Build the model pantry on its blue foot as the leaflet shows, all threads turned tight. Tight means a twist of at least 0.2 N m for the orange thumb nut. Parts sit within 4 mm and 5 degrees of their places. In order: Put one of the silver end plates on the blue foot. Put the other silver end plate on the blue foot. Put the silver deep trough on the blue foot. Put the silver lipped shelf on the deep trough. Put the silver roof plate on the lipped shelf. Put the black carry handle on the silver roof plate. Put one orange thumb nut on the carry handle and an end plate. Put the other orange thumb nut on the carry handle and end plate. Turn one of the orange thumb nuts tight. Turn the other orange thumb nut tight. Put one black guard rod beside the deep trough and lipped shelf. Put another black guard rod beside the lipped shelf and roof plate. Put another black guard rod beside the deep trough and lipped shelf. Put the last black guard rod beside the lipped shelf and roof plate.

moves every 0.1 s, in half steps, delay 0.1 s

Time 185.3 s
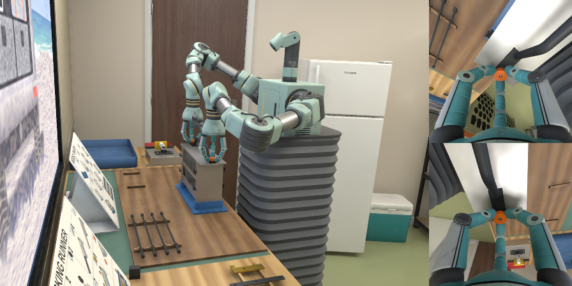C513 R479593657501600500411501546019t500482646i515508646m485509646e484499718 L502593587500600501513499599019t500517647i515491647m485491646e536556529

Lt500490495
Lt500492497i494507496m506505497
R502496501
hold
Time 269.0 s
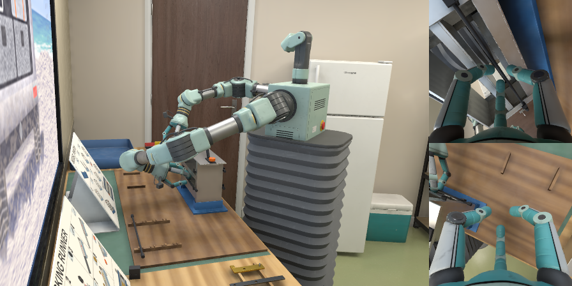C513 R455605677474587457480539590038t500473646i523514646m476514646e535538727 L476624617589536529466593489027t500521647i518490647m481490647e477577560

L486488495t500499500m501500500
L466480486499500502500
L442470471498500509500
L427464452494500518500
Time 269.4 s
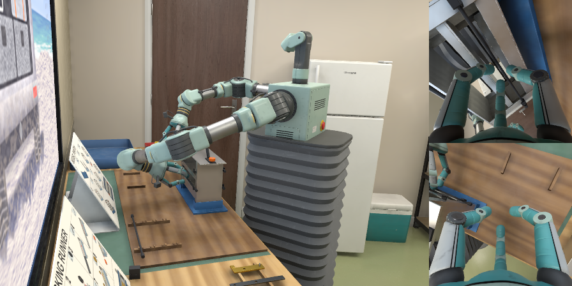C513 R455605677474587457480538590038t500473646i523514646m476514646e535538727 L473622615588537529465593489026t500520647i518490647m482490647e476575561

L432466422489500531500
L450472393484502545500
L465478373482502556500
L474482364481500560500
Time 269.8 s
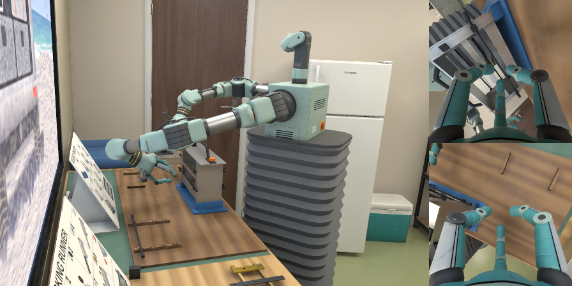C513 R454605678474587457480539590038t500473646i523514646m476514646e535538727 L461619603581553526450585484025t500520647i518490647m482490647e474566558

L476484364480500562500
L474484366480500562500
L472484367478500563500
L472486367478500563500
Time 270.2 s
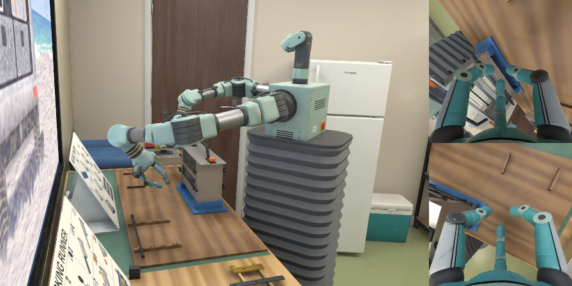C513 R455605677474587457480538590038t500473646i523514646m476514646e535538727 L456617580558579519425561476025t500520647i518490647m482490647e482557538

L474492364480500562500
L476500366480500562500
L478514365479500560500
L479526369479500558500
